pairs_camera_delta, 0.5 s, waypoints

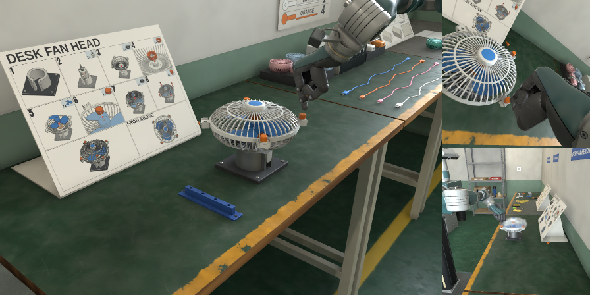R 183 -93 966, -2 90 44, -58 -37 72, 0, tips 21 44 80, 17 47 124, 6 44 74, -10 40 66, -22 39 60. Base. Camera 478, 2 -90 -43

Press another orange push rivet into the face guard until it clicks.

position x=+0 y=+7 z=+4 rotation rx=+0.0 ry=+0.0 rz=+0.0 thumb thumb_x=+0 thumb_y=+0 thumb_z=+0 index index_x=+0 index_y=+1 index_z=+0 middle middle_x=+0 middle_y=+0 middle_z=+0 ring ring_x=+0 ring_y=+0 ring_z=+0 little little_x=+0 little_y=+0 little_z=+0 | base forward=+0 left=+0 turn_left=+0.0
